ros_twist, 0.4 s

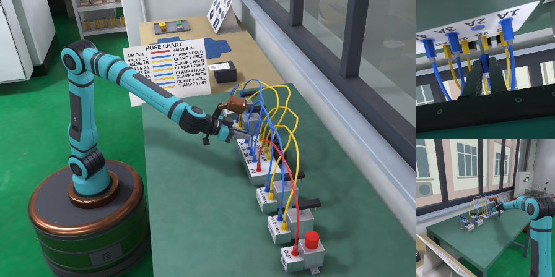R 894 -44 106, 78 43 -45, -49 87 0, 13. Base. Camera 1271 -1344 1001, -32 77 -55, 94 34 -7

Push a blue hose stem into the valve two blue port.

twist: {linear: {x: 0.003, y: -0.001, z: -0.038}, angular: {x: 0.02, y: 0.01, z: 0.00}}
gripper: {position: 0.000}
cmd_vel: {linear: {x: 0.000, y: 0.000}, angular: {z: 0.000}}
